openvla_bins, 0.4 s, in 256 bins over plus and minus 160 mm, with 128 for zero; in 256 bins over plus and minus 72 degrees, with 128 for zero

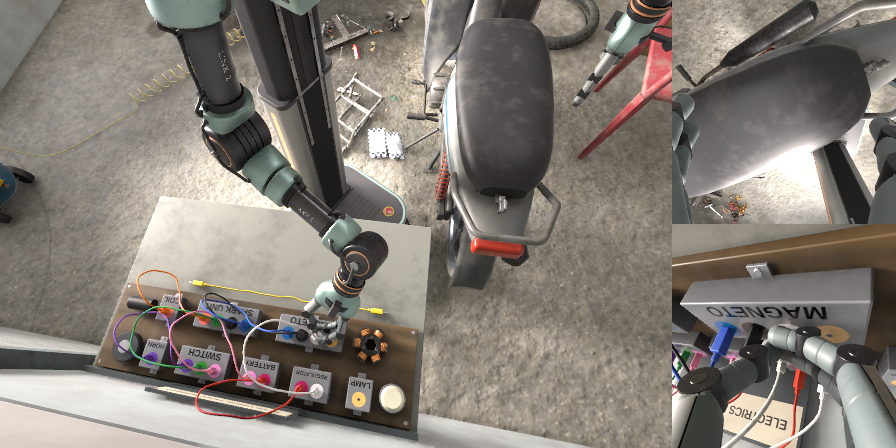R -38 231 760, -38 75 54, 89 46 0, 0, tips 0 -8 145, 12 -3 142, -12 11 147. L 559 -316 759, 9 39 91, -64 72 -25, 126, tips 0 75 145, 12 -74 147, -12 -74 147. Base. Camera 844, -10 -39 -91

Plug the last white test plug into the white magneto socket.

129 126 124 128 128 128 12 128 117 130 128 137 129 128 139 130 128 129 128 128 128 128 255 128 128 128 128 128 128 128 128 128 128 128 128
